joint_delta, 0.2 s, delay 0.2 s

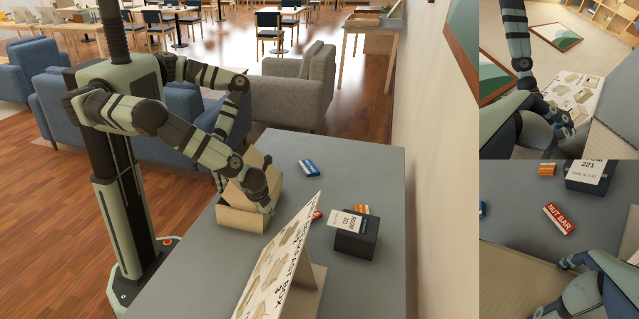R joints 101 15 28 59 1 -50 19, 571 -94 114, -57 64 -52, 68 1 -73, 81, tips 15 -7 104, 20 84 106, 6 89 105, -8 35 51. L joints 78 21 46 110 -45 33 -116, 442 -94 114, 43 -50 -75, -42 63 -66, 0, tips 12 -34 103, 20 -40 105, 4 -41 104, -9 -35 51. Torso joints 797. Base. Camera 854 -871 761, -35 78 -52, 92 38 -4

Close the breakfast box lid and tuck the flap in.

R495499500501500502499499t498501500i500502500m499497501r500500501 L667530583627891539980500t500498499i500499500m500499500r500500499 T503 B500500500
